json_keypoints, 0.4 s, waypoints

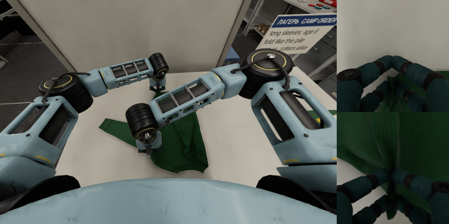R 251 66 66, 0 1 -100, 10 -100 -1, 0, tips 19 -10 129, 19 6 128, -19 7 128, -19 -8 128. L 600 67 50, 37 12 -92, 12 -99 -9, 0, tips 19 4 131, 19 -5 132, -19 -7 133, -19 9 133. Base. Head 0 57. Camera 124 0 528, 54 0 -84, 0 -100 0
{"right": {"points": [250.6, 64.6, 185.8, 250.0, 75.8, 65.9, 252.0, 55.9, 65.7], "thumb": [18.6, -10.0, 128.6], "index": [18.6, 6.0, 127.7], "middle": [-18.6, 7.3, 128.3], "ring": [-18.6, -8.4, 128.5]}, "left": {"points": [555.6, 52.0, 160.2, 601.4, 57.0, 49.0, 599.0, 76.8, 50.7], "thumb": [18.5, 3.8, 131.3], "index": [18.6, -5.4, 132.4], "middle": [-18.6, -7.4, 133.0], "ring": [-18.6, 8.6, 132.7]}, "base": [0.0, 0.0, 0.000], "head": [0.000, 1.000]}

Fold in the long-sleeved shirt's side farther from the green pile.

{"right": {"points": [250.9, 35.6, 200.8, 250.1, 45.8, 80.8, 251.8, 25.9, 80.8], "thumb": [18.7, 9.0, 118.6], "index": [18.6, -20.9, 109.8], "middle": [-18.6, -20.5, 110.1], "ring": [-18.6, 20.7, 109.4]}, "left": {"points": [555.1, 27.6, 163.3, 603.6, 43.2, 54.1, 600.9, 62.7, 57.5], "thumb": [18.5, -21.6, 114.7], "index": [18.6, 33.6, 102.4], "middle": [-18.6, 32.3, 103.1], "ring": [-18.6, -31.0, 103.8]}, "base": [0.1, -0.4, 0.000]}
